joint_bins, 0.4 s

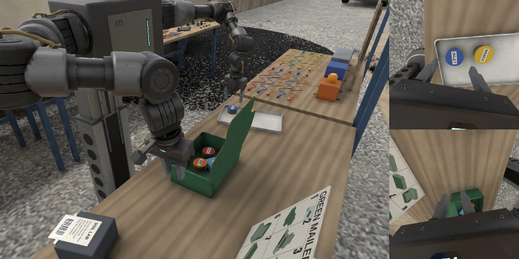R joints 100 48 -104 109 -71 9 61, 494 -288 1027, 0 19 -98, -100 -1 0, 30. L joints 90 74 -121 116 -62 -13 34, 351 481 891, 0 0 -100, 100 -8 0, 75. Torso joints 819. Base. Camera 784 -698 1483, -41 73 -54, 86 50 2

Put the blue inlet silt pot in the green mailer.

128 128 128 128 128 128 128 69 102 118 124 109 156 121 116 174 128 128 128 128
